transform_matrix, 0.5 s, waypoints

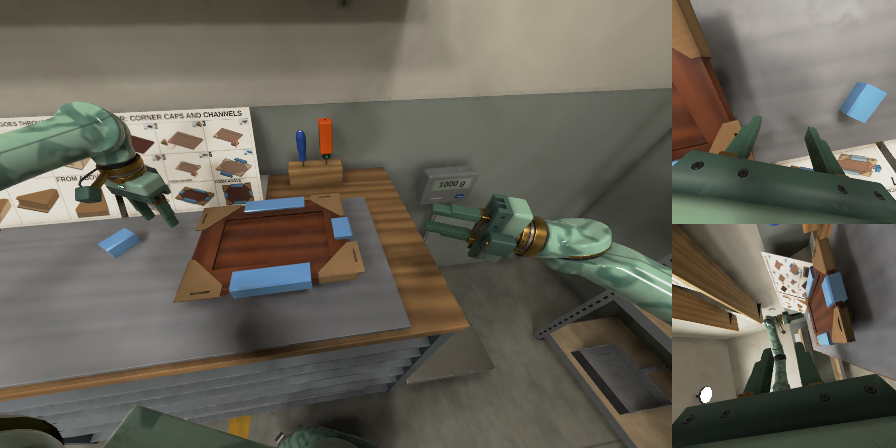R 479 -97 217, 9 100 0, -1 0 -100, 30. L 451 508 125, -1 3 -100, 10 99 3, 61. Base. Head 12 45. Camera 158 17 493, 69 15 -71, 21 -98 0
right matrix: 0.996 -0.006 0.094 0.479 -0.094 -0.001 0.996 -0.097 -0.006 -1.000 -0.002 0.217; gripper: 0.030
left matrix: -0.995 0.097 -0.008 0.451 0.097 0.995 0.028 0.508 0.011 0.027 -1.000 0.125; gripper: 0.061
base: 0.000 0.000 0.000
head: 0.209 0.787

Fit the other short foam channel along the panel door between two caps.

right matrix: 0.996 -0.007 0.094 0.479 -0.094 -0.001 0.996 -0.097 -0.006 -1.000 -0.002 0.217
left matrix: -0.966 0.260 -0.006 0.415 0.260 0.966 -0.003 0.667 0.005 -0.005 -1.000 0.127; gripper: 0.062
head: 0.207 0.787
